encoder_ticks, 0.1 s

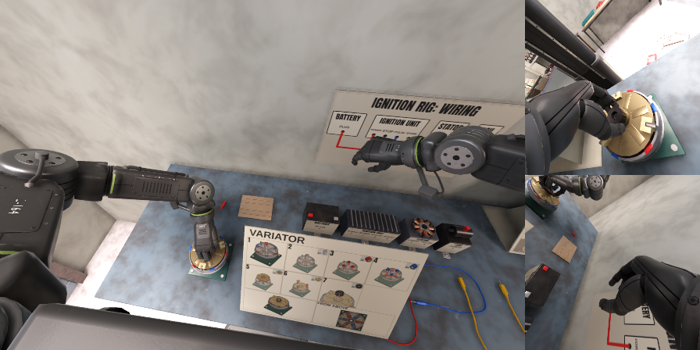R joints 109 68 -122 116 95 -26 -35, 512 -209 331, 38 0 -92, 32 94 13, 16, tips 13 19 104, 13 59 106, 5 36 62, -9 34 55, -18 33 50. L joints 73 46 -117 99 107 -69 -123, 326 204 101, 1 -1 -100, 97 24 1, 25, tips 12 -20 104, 20 -58 105, 5 -57 105, -8 -33 51, -18 -33 45. Torso joints 926. Base. Camera 130 8 739, 62 8 -78, 12 -99 0
3289,2821,663,3367,3129,1758,1653,16,13,19,104,13,59,106,5,36,62,-9,34,55,-18,33,50,2882,2569,717,3176,3271,1267,654,25,12,-20,104,20,-58,105,5,-57,105,-8,-33,51,-18,-33,45,926,0,0,2048

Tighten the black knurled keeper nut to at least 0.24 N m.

3288,2821,662,3367,3128,1758,1653,17,13,19,104,13,59,106,5,36,62,-9,34,55,-18,33,50,2951,2441,610,3190,3182,1177,453,10,14,-38,99,19,-49,103,5,-50,103,-9,-33,49,-18,-34,44,926,0,0,2048
